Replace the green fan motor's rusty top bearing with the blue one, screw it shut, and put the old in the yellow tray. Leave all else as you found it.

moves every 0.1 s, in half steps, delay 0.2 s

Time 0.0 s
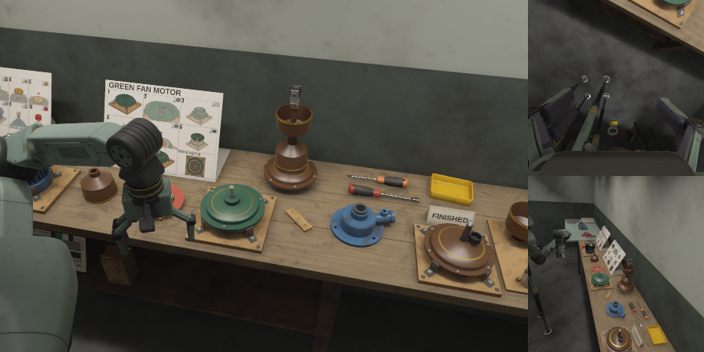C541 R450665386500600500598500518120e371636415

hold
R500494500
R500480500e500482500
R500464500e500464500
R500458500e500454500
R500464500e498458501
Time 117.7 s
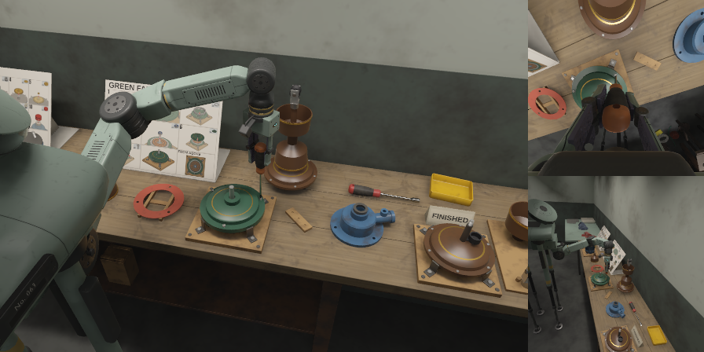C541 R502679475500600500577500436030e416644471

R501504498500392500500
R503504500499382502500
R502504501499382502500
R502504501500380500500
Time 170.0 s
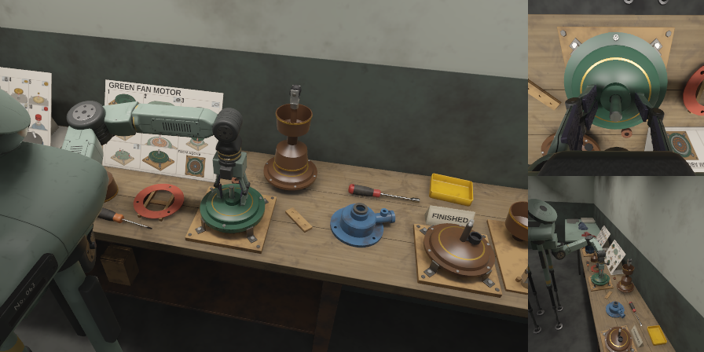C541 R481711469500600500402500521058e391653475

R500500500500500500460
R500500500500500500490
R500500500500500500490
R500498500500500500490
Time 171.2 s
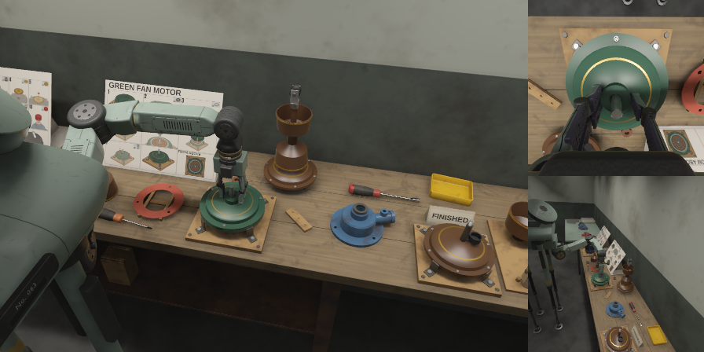C541 R481709469500600500402500522046e391652474

hold
hold
R499498502498500499500
R499500502495500496500
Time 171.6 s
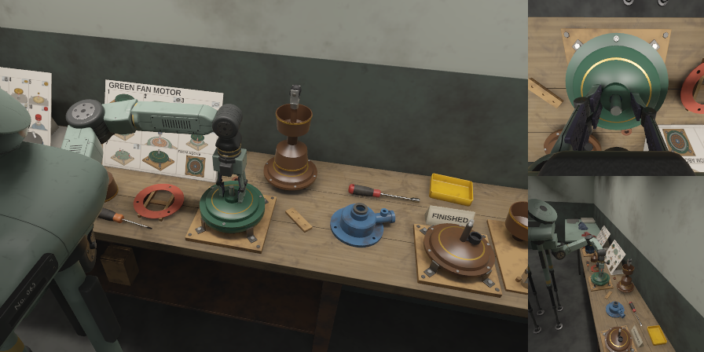C541 R481708469500600500402500521046e391652474

hold
hold
hold
R500500497
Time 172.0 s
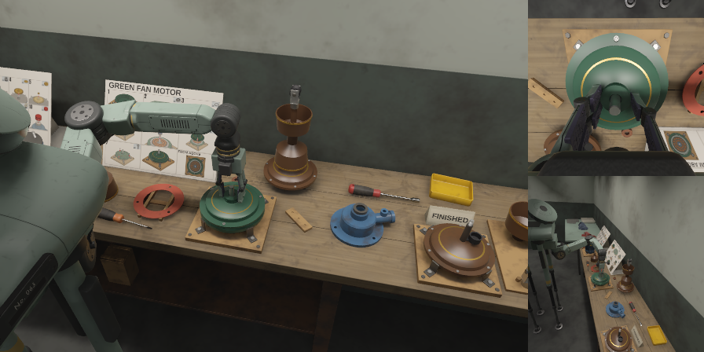C541 R481708469502600497402502521046e390653475

R500500497501502498500
R498500499
hold
R500498500
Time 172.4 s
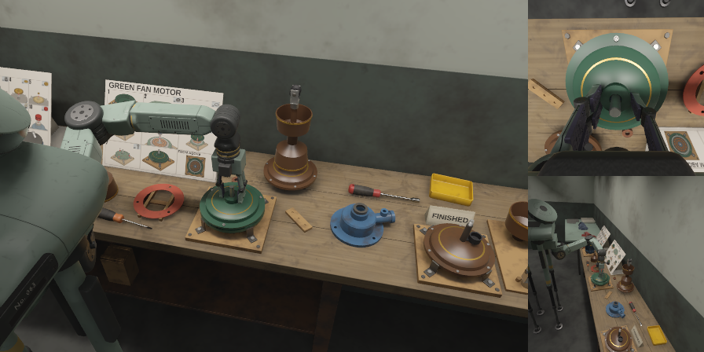C541 R481709469502600498403503522046e390653475

hold
hold
R500500500
R500502500
R500504500
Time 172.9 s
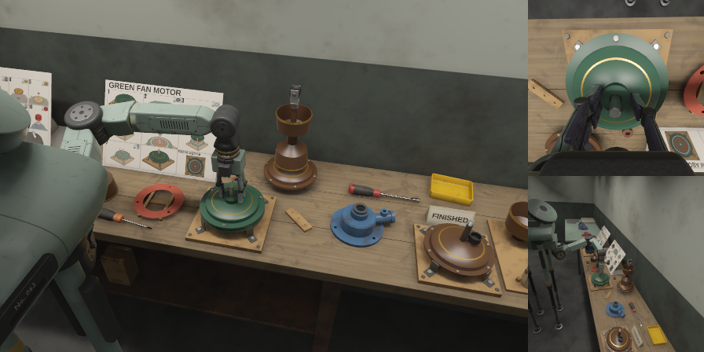C541 R481709469502600498403503522046e389653475

R500502500
R500502500
R500504500500498500500
hold
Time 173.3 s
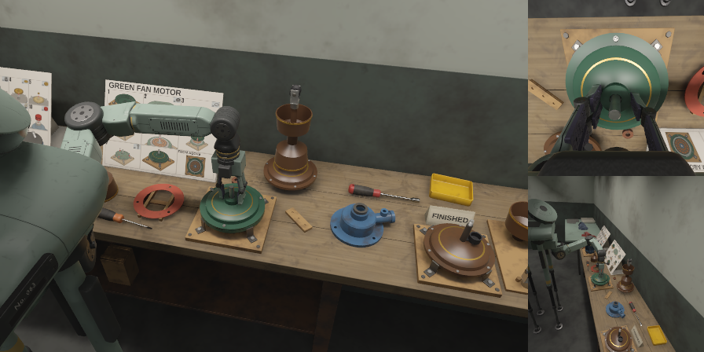C541 R481710469502600498403503522046e389654475

R500502500
hold
hold
R500504500500500500519
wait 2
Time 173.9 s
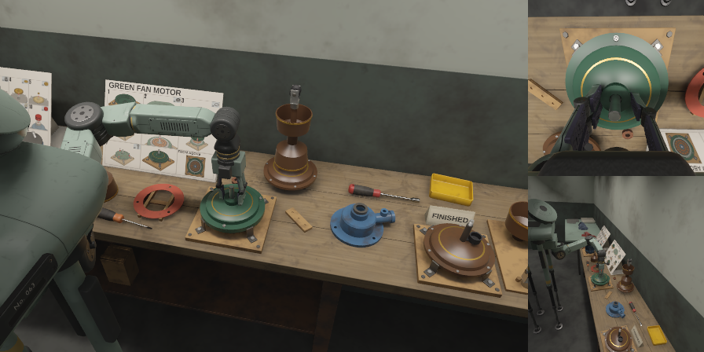C541 R481710469502600498402503522046e389654475

hold
hold
hold
hold
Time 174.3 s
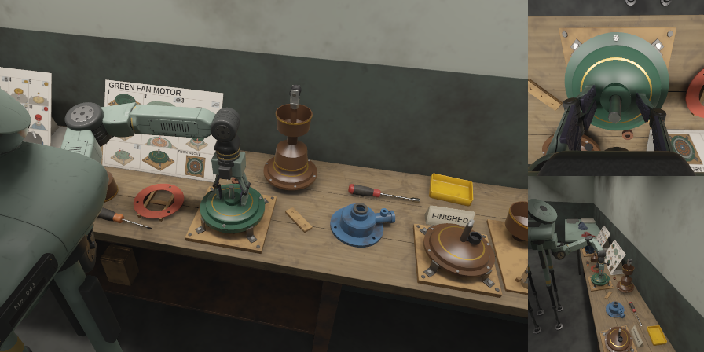C541 R481711469502600498402503522065e389654475

hold
R500480500
R500456500
R500428500
R494414501500498500492
R473416502498484499500e477466487
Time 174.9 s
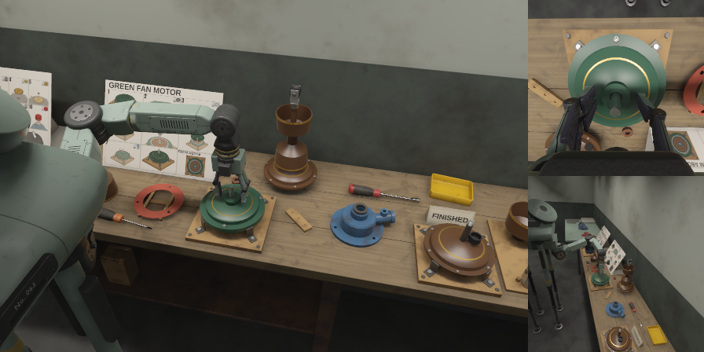C541 R481707469503600498402503522065e389652474

R445434505497468497500
R418478509495452496500
R399516511495442496500
R393536509493440497500
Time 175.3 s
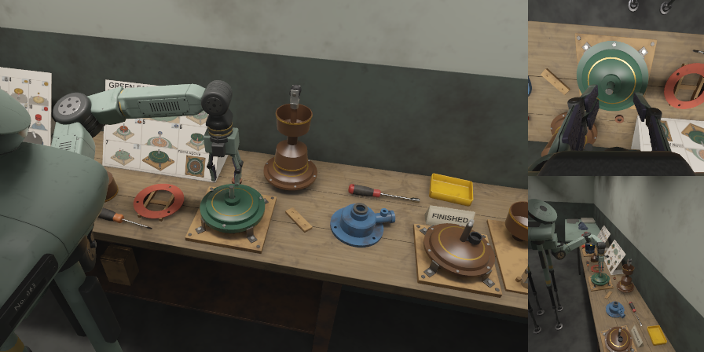C541 R476690469504600498401504511057e384645471

R390536506493440497500
R391532505493444497500e385526449
R387532504494448498500
R388530502493452497500
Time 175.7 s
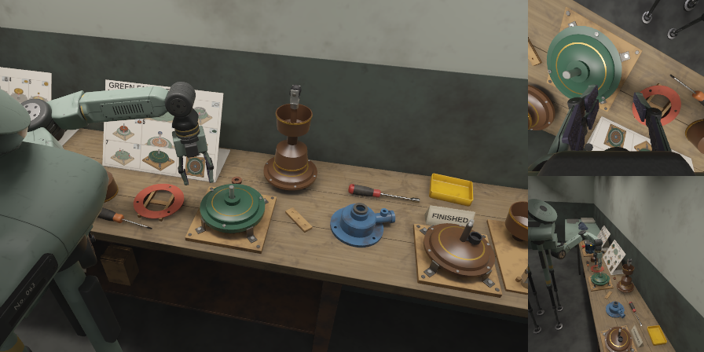C541 R454695471509600496405507469057e360647464

R390526499493456497500
R390524499493460499500
R389524498493460499500
R387524497493460499500e424532406
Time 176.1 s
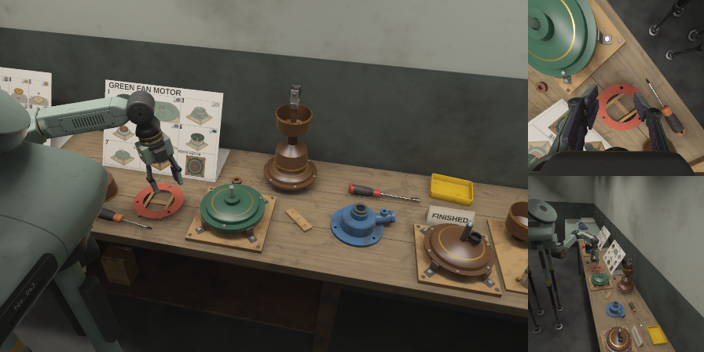C541 R431701472513599496422508437057e337652449

R390524496493464499500
R387524497493464499500
R391522495491464498500
R396522496491464498500
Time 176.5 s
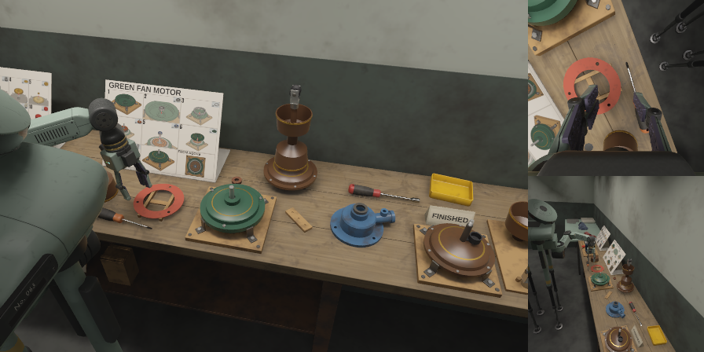C541 R407706471516599495443505418057e320659429

R410522497493470499500
R444532499496482502500
R474540500499492502500
R492534501499498502500
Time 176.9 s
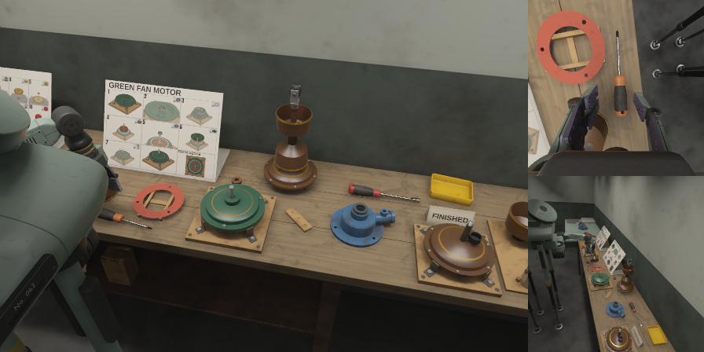C541 R386711471520598494465501406057e312663410

R497518500
R500506500
hold
hold
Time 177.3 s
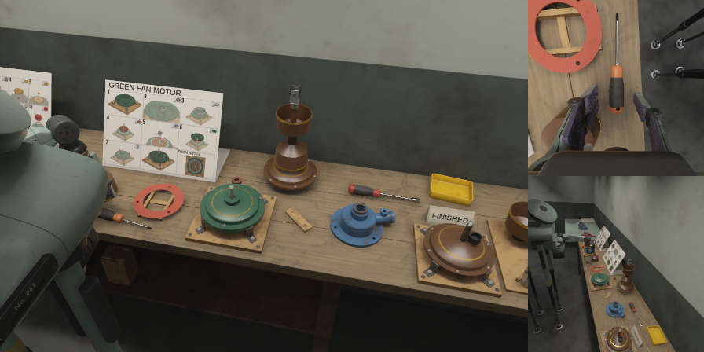C541 R383717471519598493469500405057e311666408

hold
R501520498500500500489e500518503
R501540498
R501552498
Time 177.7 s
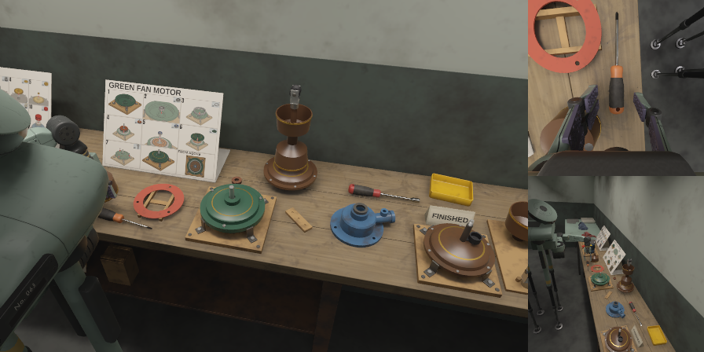C541 R383718471519598494469500405057e311666408

R501552498
R501542498
R501528498
R500512500
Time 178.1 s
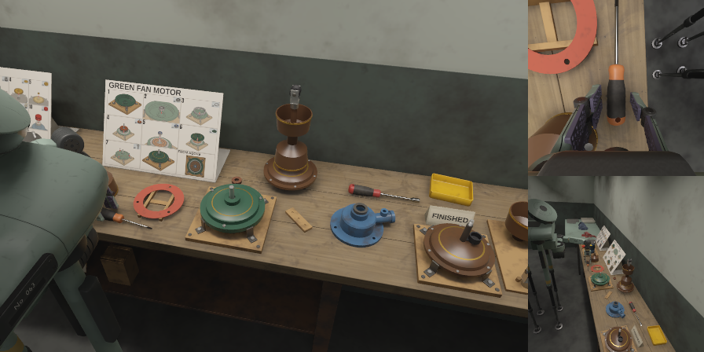C541 R383728470519598493469500405046e311671407

hold
hold
R500500500500500500480
hold
hold
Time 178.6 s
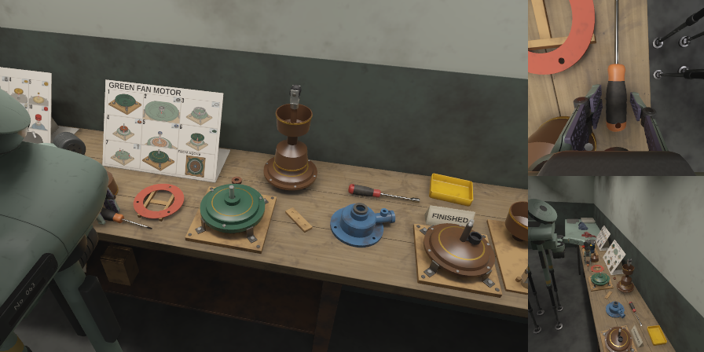C541 R383731470519598494469500405046e311673407

hold
hold
hold
R500500500500500500493
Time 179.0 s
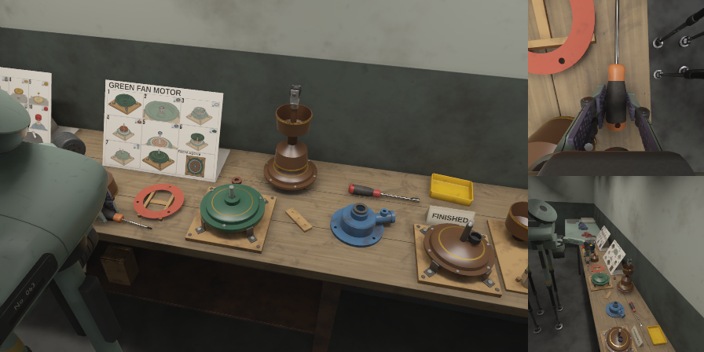C541 R383731470519598494469500405032e311673407

R500500500500500500504
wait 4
R500480500500502500500
R501462498500506500500
R507458498497520497500
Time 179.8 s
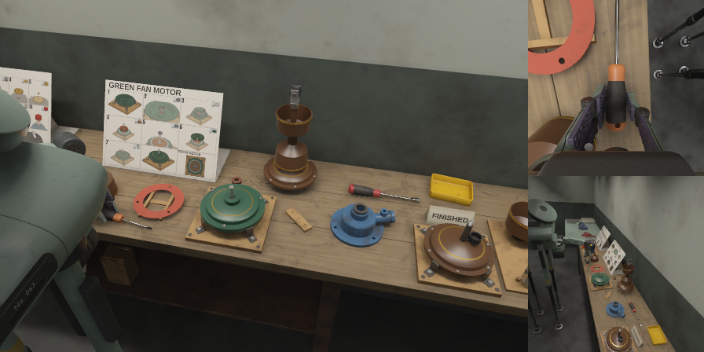C541 R383731470519598494469500405032e311673407

R514470498495536493500
R517478498495546491500
R520482498496550489500
R521484496496554489500e511518537
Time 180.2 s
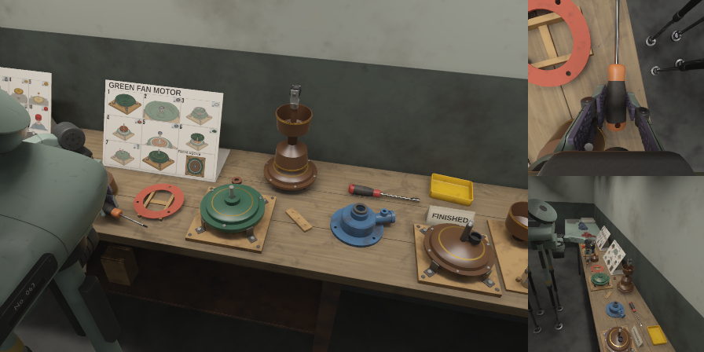C541 R385723470520597488452499412032e311670410

R521484496494554488500
R521484496494552485500
R519482495495552483500
R519484495497552482500e510494529
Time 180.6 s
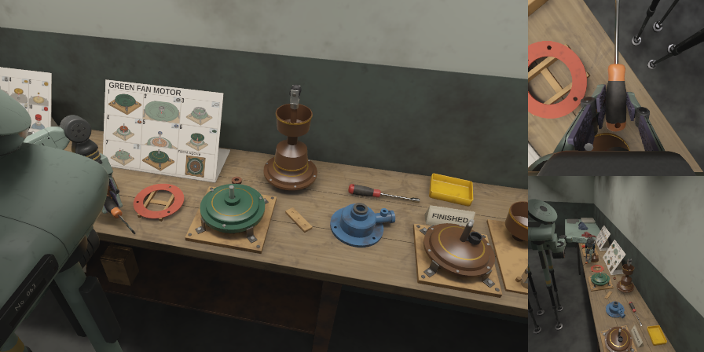C541 R389719469522595477423502437032e314673418

R519484495495550481500
R521484496495550478500
R521484496496550476500
R520484498497548475500
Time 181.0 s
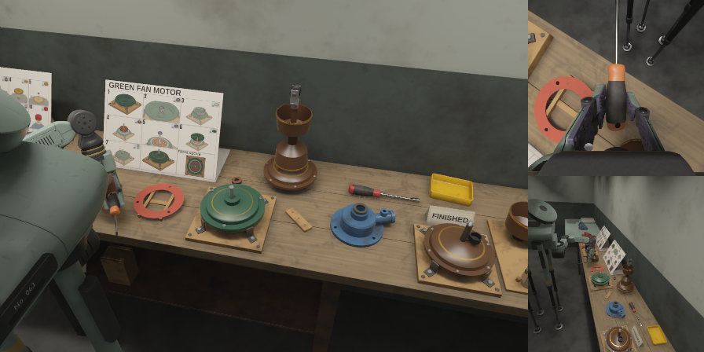C541 R393716468523591466406512469032e316673424

R519482495497548475500
R518484497497546475500
R521482496497546472500
R521484496498546470500
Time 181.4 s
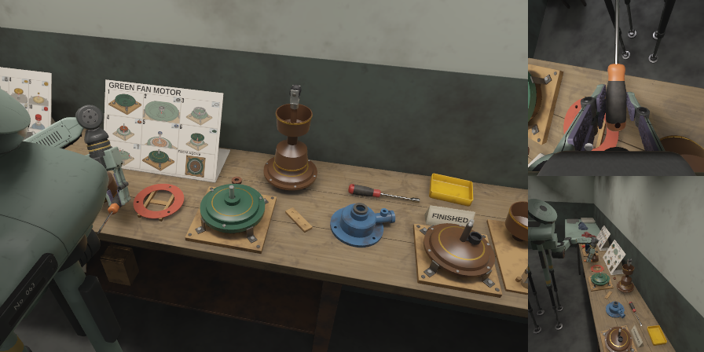C541 R397713467525586455405530503032e320679431

R519484495497546469500e506412515
R521484496498544468500e504370508
R517480498501540467500e508414509
R520484498499540463500e515490520
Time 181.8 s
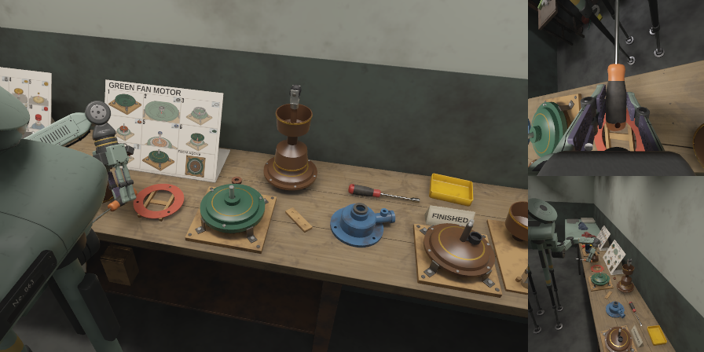C541 R402709467526579444419549532032e323676436

R518480499498540465500e517496524
R519484495499540463500e517500524
R519484495500538462500e517496521
R518482497499538460500e517498521
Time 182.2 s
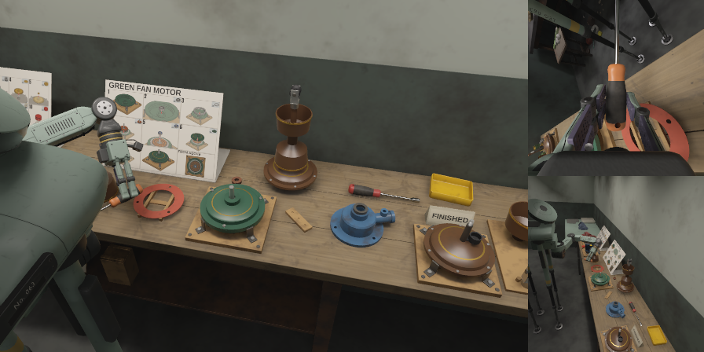C541 R406706466528572436446567552032e325666440

R518482497499536460500e518500522
R521482496498536458500e518518525
R521484496498534458500e515514520
R521484496499532456500e516512518
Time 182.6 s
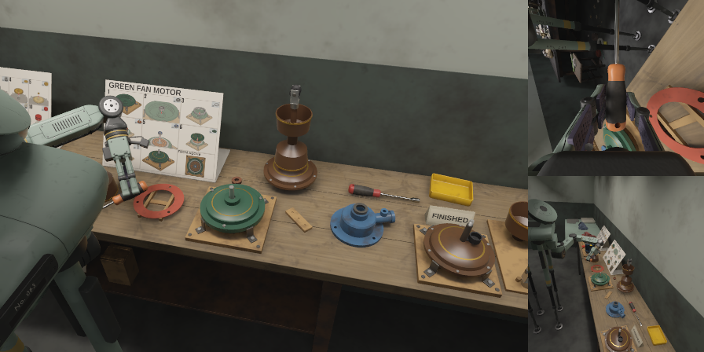C541 R410702465529563428483577561032e329666444

R518484497499532456500e515522520
R520480498501530454500
R519482495499528453500
R521486496499526453500e516522518
